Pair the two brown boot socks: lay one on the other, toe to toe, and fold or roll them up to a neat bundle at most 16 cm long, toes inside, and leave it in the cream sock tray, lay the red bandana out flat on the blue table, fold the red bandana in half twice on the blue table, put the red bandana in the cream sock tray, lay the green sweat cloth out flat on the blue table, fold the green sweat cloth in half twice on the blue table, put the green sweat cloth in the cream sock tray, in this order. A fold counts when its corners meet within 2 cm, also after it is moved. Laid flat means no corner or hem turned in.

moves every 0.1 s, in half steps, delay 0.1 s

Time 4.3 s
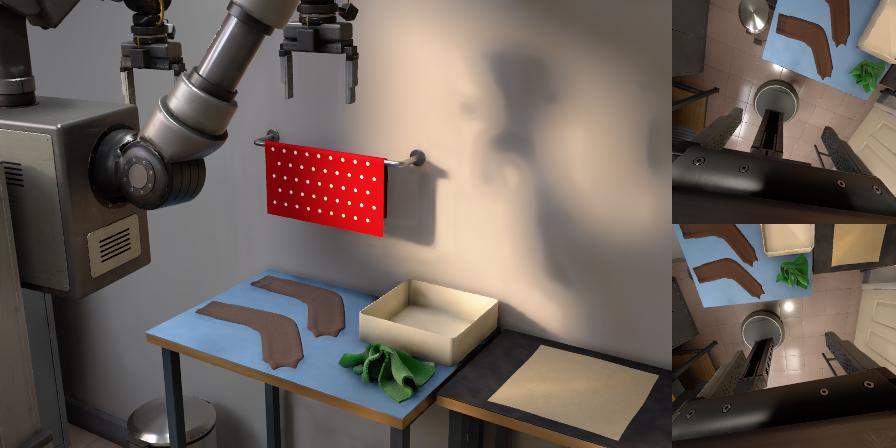C519 R491566608500600500589500455110e483502545 L411578650500600500589500455110e342496641

hold
B500500495
B500500484
B500500467
R502500495 L503500497 B500500451
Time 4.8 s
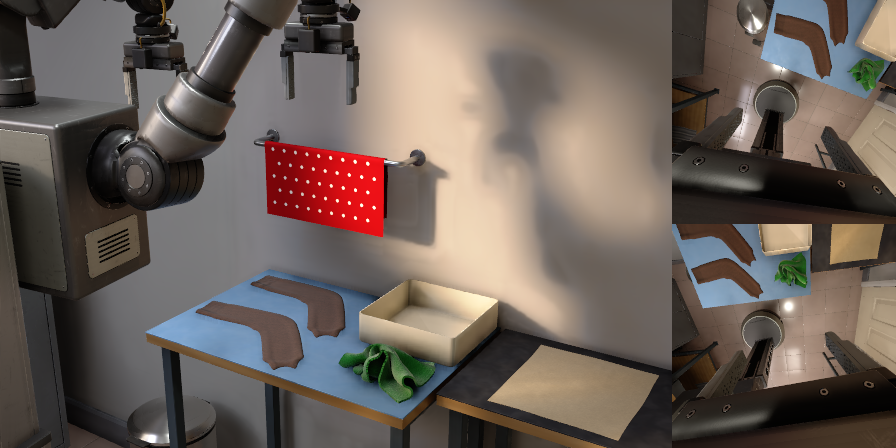C519 R492566605500600500588500452110e483502543 L413578649500600500588500452110e344496642

B500500439
B500500432
B500500428
B500500428
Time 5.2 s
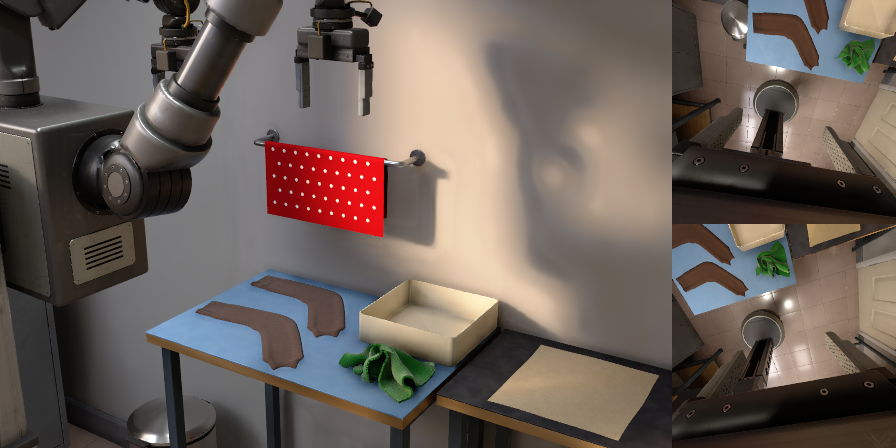C519 R498566581500600500578500437110e478502524 L429578639500600500578500437110e357496645

B500500435
B500500443
B500500455
B500500471
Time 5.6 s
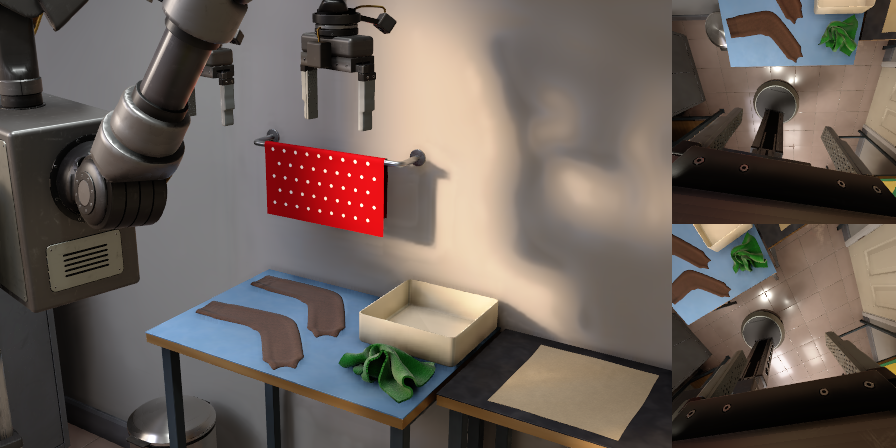C519 R498566557500600500565500424110e468502503 L441578626500600500565500424110e373496645

B501500488
R499498507 L498500505 B508500498
B522500502
B538500502
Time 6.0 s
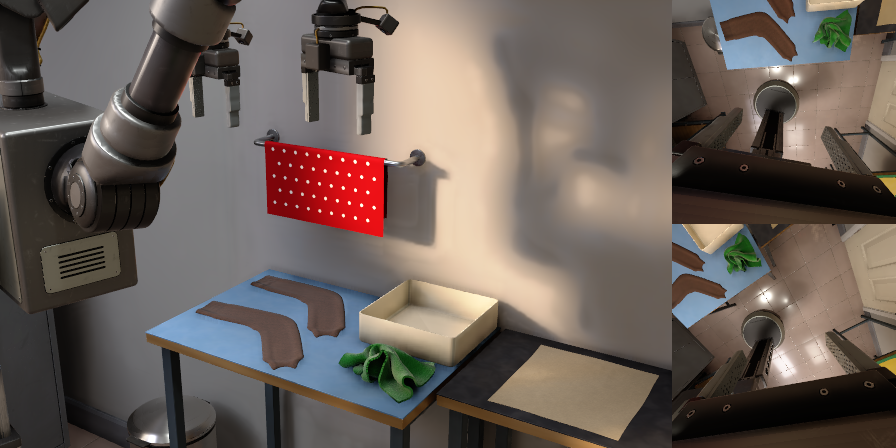C519 R498566553500600501562500422110e465502498 L444577624500600501562500422110e378496645

R513506510 B550500502
B557500501
B558500501
B552500501
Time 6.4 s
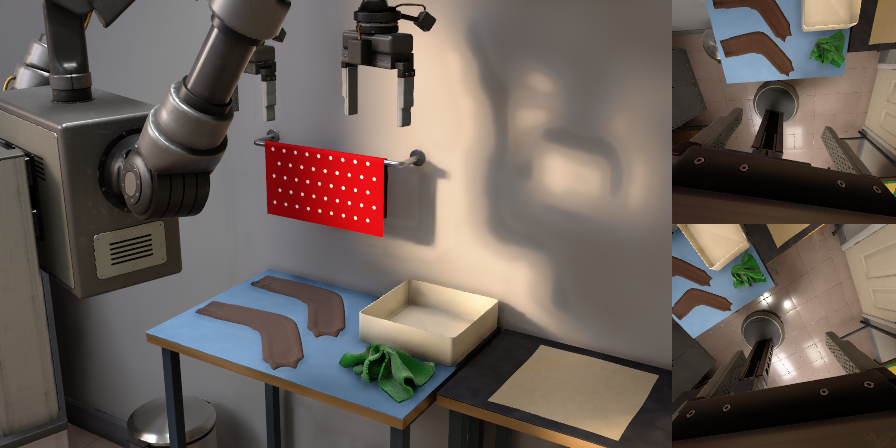C519 R517566568500600500562500422110e480502511 L462578639500600500562500422110e392496657

B543500501
B529500500
B513500501
B502500510
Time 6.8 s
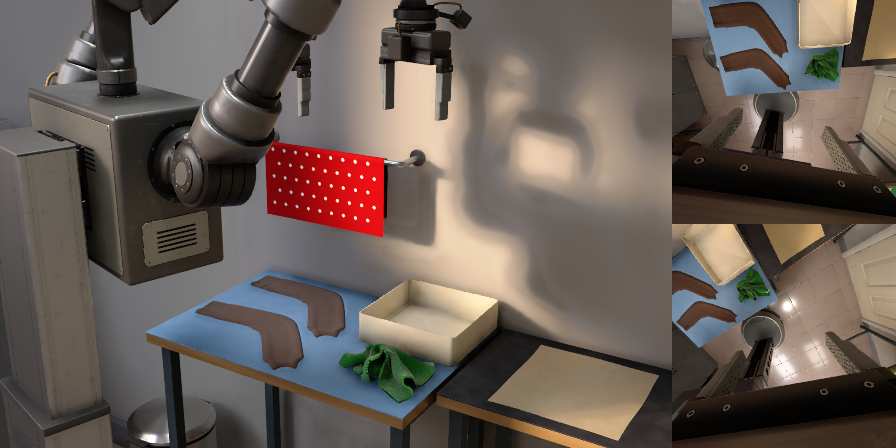C519 R529566579499600500562500422110e495502522 L474578650500600500563500422110e406496669

B498500526
B499500544
R499498507 L497500508 B500500557
R502500514 B500500565
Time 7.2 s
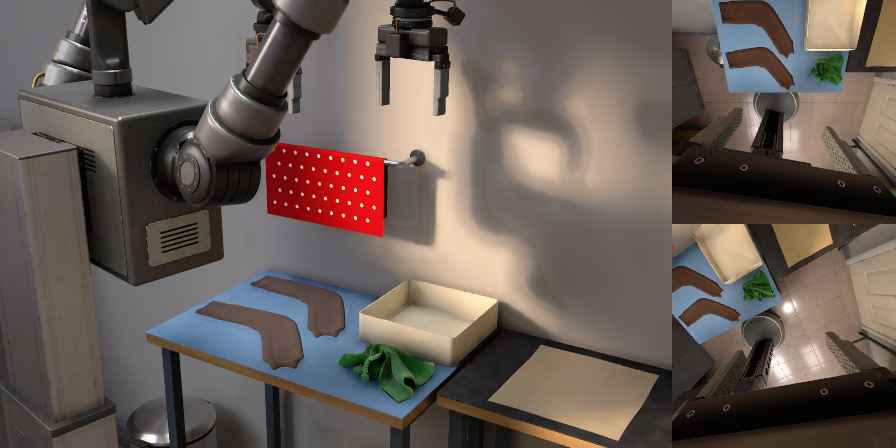C519 R528566588500600501569501428110e499502529 L467577654500600501569500428110e401496669

B500500565
B500500558
R497498493 B500500544
B500500526
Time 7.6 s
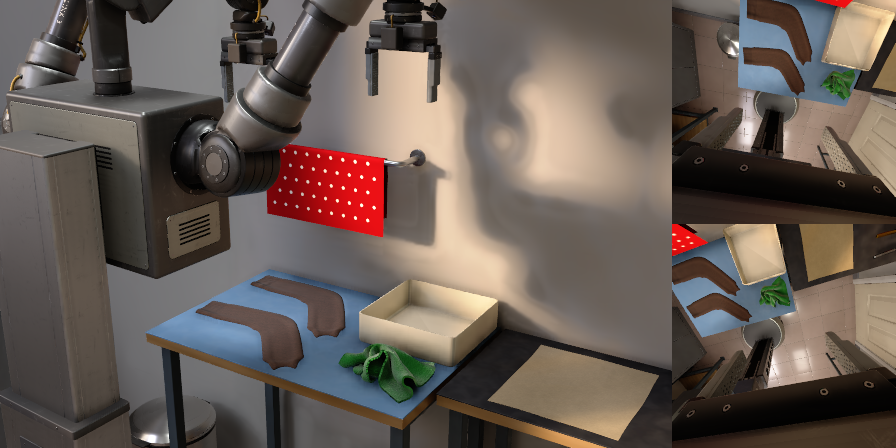C519 R527566614500600500581500441110e508502549 L455578668500600500581500441110e386496669

hold
R505502496 L506500498
hold
L502500499
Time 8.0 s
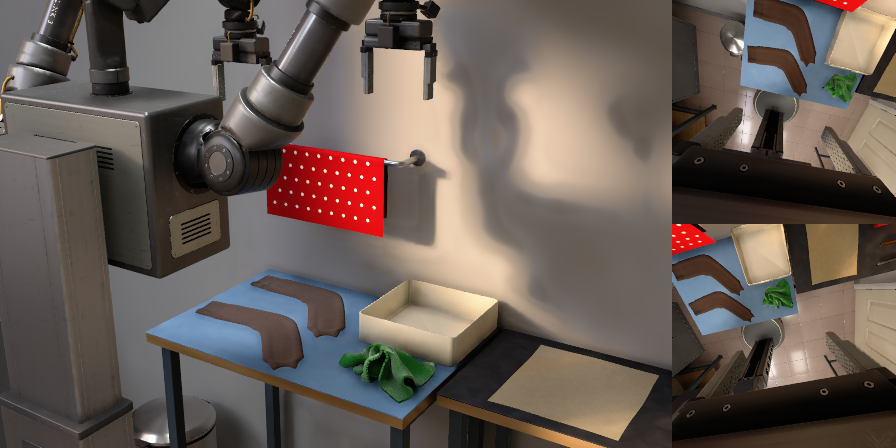C519 R526566616500600500583500444110e510502554 L452578668500600500583500444110e383496668

hold
hold
R498496501 L498496501
R500486500e500484500 L500486500e500484500
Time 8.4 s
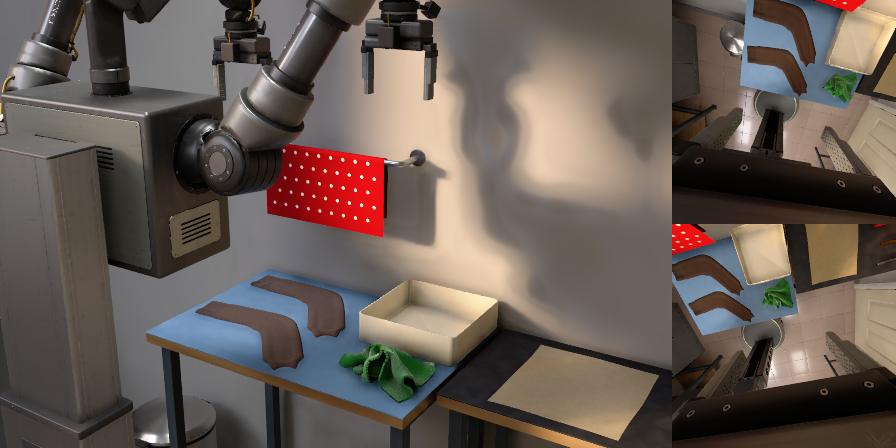C519 R526566616500600500583500443110e510502554 L452578668500600500583500444110e383496668

R502468499e502468499 L502468499e500468500
R500456500e500456500 L500456500e500456500
R497456499e500456500 L497456499e500456500
R497462499e502460499 L497462499e501460502
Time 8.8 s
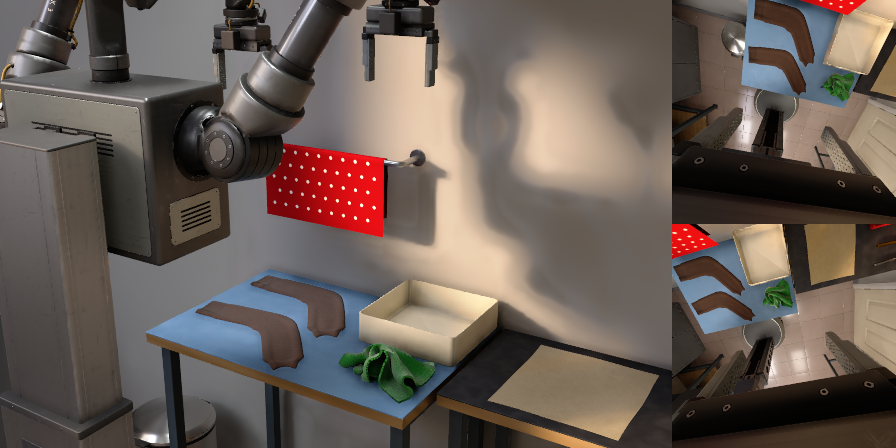C519 R526559616500600500583500443110e510496554 L453571668500600500583500444110e383491668

R500478500e504478498 L498478501e501476502
hold
hold
hold
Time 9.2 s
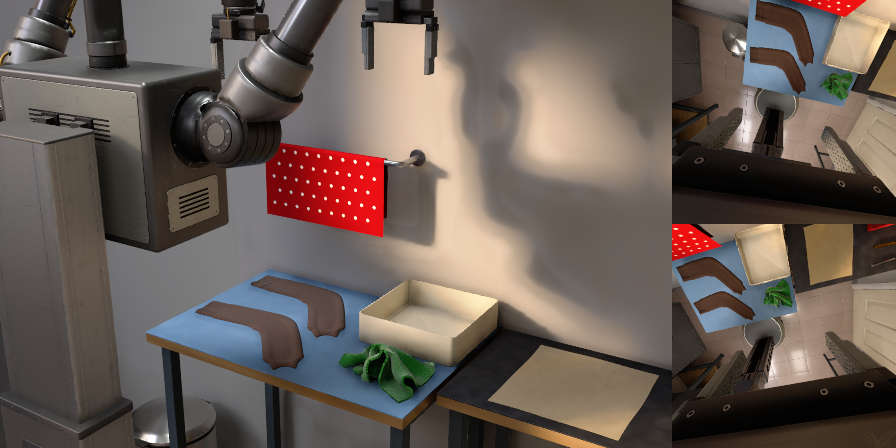C519 R526555616500600500583500444110e510491554 L452567668500600500583500444110e383485668

hold
R499508498504496505460e507506486 L496504506498490501460
R503522497511490511460e517518469 L495508515497476499460
R509538496517484521460e544542451 L495516528496460500460
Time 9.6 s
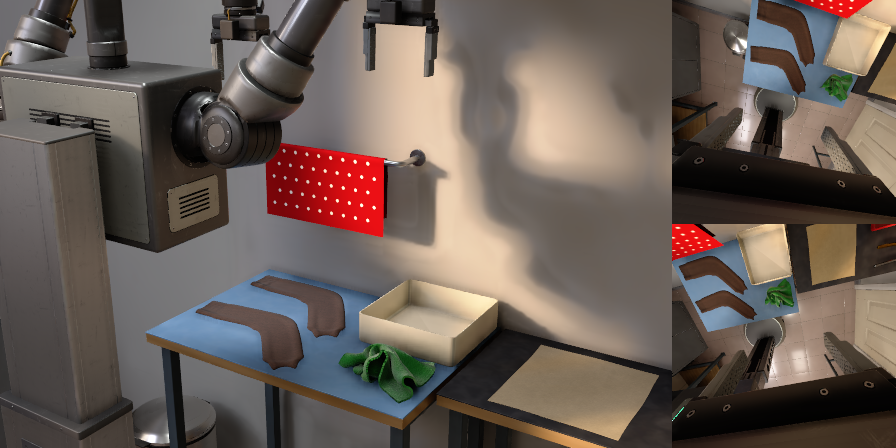C519 R526556616498600502584503445099e511491553 L452567669500600499585500448109e383485669

R513552495524478527462 L494522537494448500460
R516562496531474533500 L493528546490434502460
R515568494535472537500 L490534550490426502472
R511570495540472538500 L486540554488422503500
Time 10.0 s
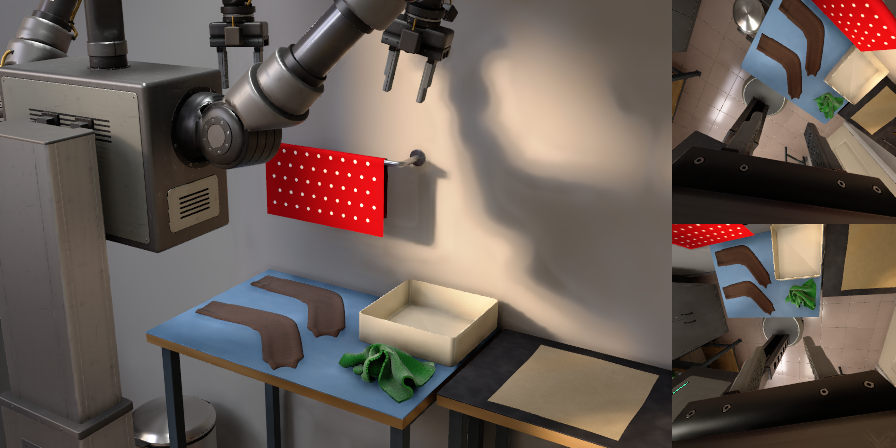C519 R529568615476595519588530463054e523504541 L451572677501600494599498487053e382489679

R506566498543474534500 L484544555488422503500
R499564498544476533500 L484550555488420503500
R496560500545478531500 L485558552487420505500
R495556504548482527500 L486566549486422508500
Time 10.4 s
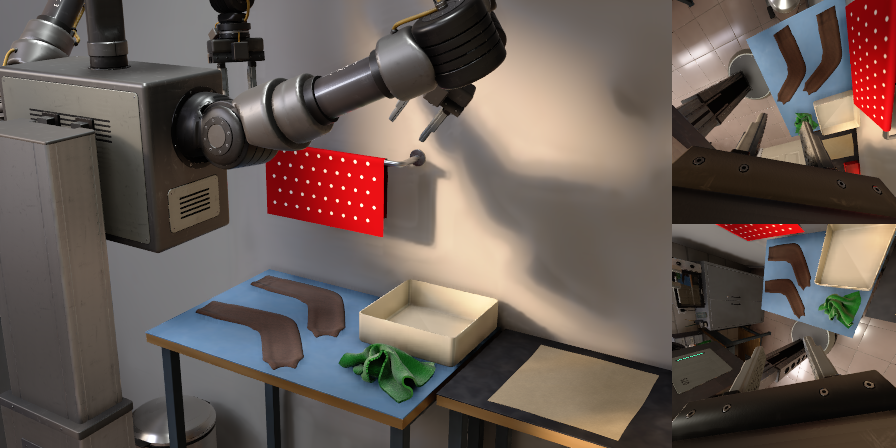C519 R530582614448576538581559493054e538532528 L448582689504599486590502543046e379497695

R496554506551486528500 L486576549486420508500
R493552509550488527500 L487584547486422508500e481566569
R491548510547490524500 L487590542483422507500e481570564
R489546515547492524500 L487598540483422507500
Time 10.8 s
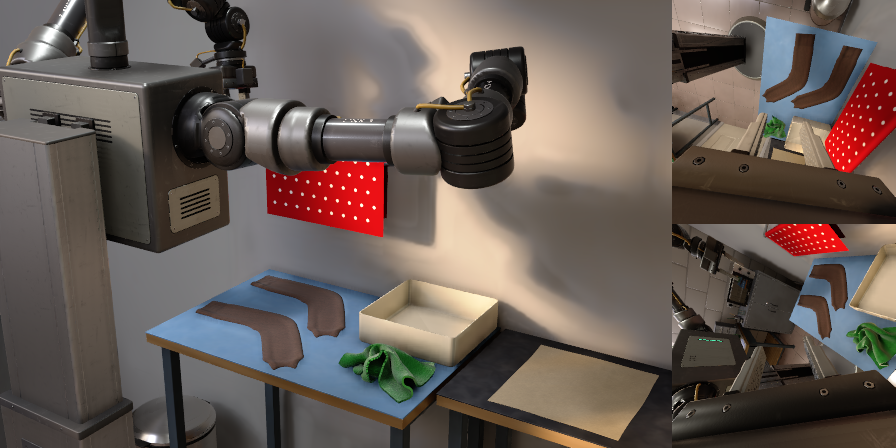C519 R529593616431547555567570525054e543564520 L445599699508597479552514584046e376511710

R490544522546494522500 L488604538483422507500
R491544525543496519500 L490612532482422508500
R493544531539498516500 L494616526481422506500
R494544537534498514500e497560523 L499616522483422505500
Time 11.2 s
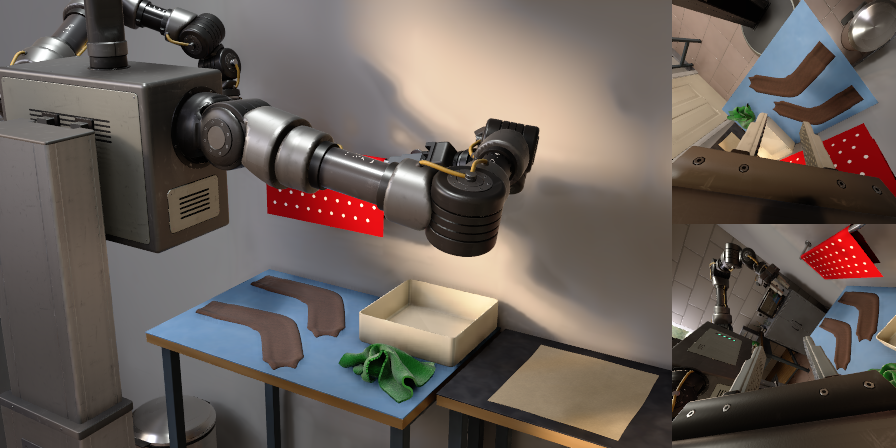C519 R527603620423516562555567550054e541588520 L443622706517595473498528596046e372529723

R494546542529496512500e502554536 L500616520484422503500
R492548547524496510500e508554549 L504616520484420503500
R491550551518496506500 L506610519483422501500
R490554554510496502500 L509604522485420500500
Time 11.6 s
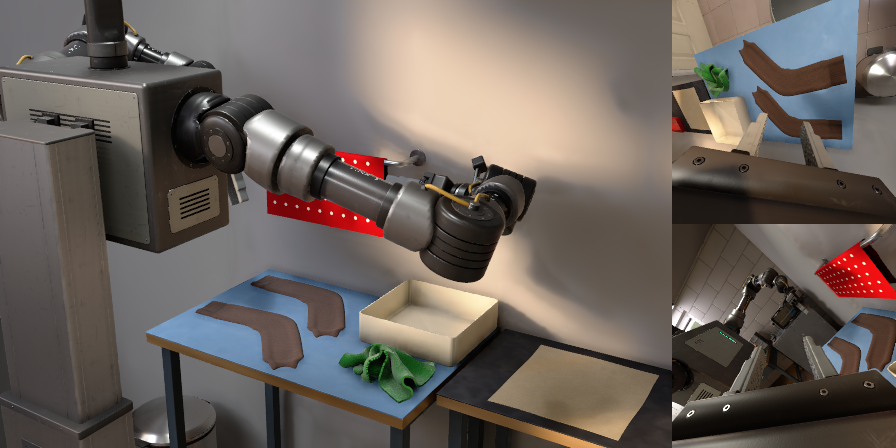C519 R525612630421497561548560565054e541601527 L443646710529592475446538575046e367551732

R488558553503494497500 L510598524486420497500e480590510
R485560552499494492500 L511588526486420497500e487580505
R485564552495494487500 L510578528486422497500
R482570549493492483500 L510570535484422498500
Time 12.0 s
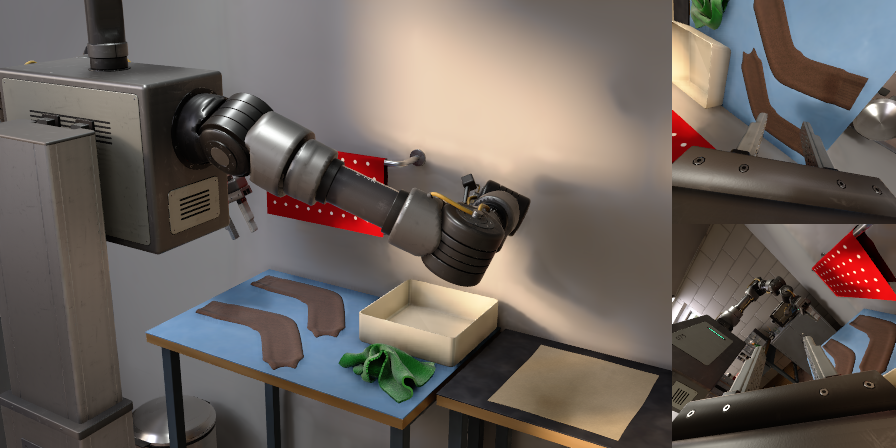C519 R522624641418498557546557568054e544608541 L446666715542590485415544529046e364570735

R478576546491490480500 L507568538484420498500
R475578545489490474500 L508558540484420498500
R472582542488488470500 L506552541483422496500e499554492
R469584535489484468500 L507546543482422494500e501548491
